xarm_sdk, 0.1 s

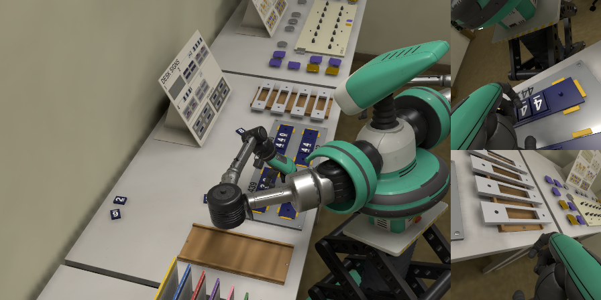R 420 -398 822, -2 0 -100, 96 -26 -1, 37, tips 15 11 113, 15 82 114, 6 44 74, -10 40 66, -21 39 60. L 324 128 820, 2 2 -100, 75 66 3, 30, tips 16 -16 107, 16 -78 107, 6 -43 71, -10 -41 62, -21 -39 56. Base. Camera -510 1179 2023, 57 -54 -62, -69 -73 0
right.set_servo_cartesian([420.3, -398.2, 821.8, -179.1, 0.3, 74.8])
right.set_gripper_position(326)
right.move_thumb(14.8, 11.1, 112.9)
right.move_index(14.8, 82.3, 114.2)
right.move_middle(6.3, 43.5, 74.0)
right.move_ring(-10.1, 40.4, 65.9)
right.move_little(-21.2, 38.8, 60.0)
left.set_servo_cartesian([323.6, 127.6, 820.5, 178.4, 0.1, 131.4])
left.set_gripper_position(263)
left.move_thumb(16.0, -15.9, 107.0)
left.move_index(15.9, -78.0, 107.3)
left.move_middle(6.5, -43.2, 71.3)
left.move_ring(-9.6, -40.6, 62.0)
left.move_little(-21.3, -39.3, 56.1)
base.move(0.0, 0.0, 0.0)

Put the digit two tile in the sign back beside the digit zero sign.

right.set_servo_cartesian([420.2, -398.2, 822.0, -179.2, 0.4, 74.7])
right.set_gripper_position(325)
right.move_thumb(14.7, 11.0, 112.9)
right.move_index(14.9, 82.3, 114.3)
right.move_middle(6.3, 43.6, 73.8)
right.move_ring(-10.1, 40.4, 65.2)
right.move_little(-20.9, 38.7, 60.1)
left.set_servo_cartesian([355.1, 164.4, 822.5, 178.4, 0.0, 147.0])
left.set_gripper_position(266)
left.move_thumb(16.0, -16.3, 106.9)
left.move_index(15.8, -78.2, 107.3)
left.move_middle(6.5, -43.5, 73.8)
left.move_ring(-9.6, -40.2, 65.3)
left.move_little(-21.4, -39.1, 58.3)
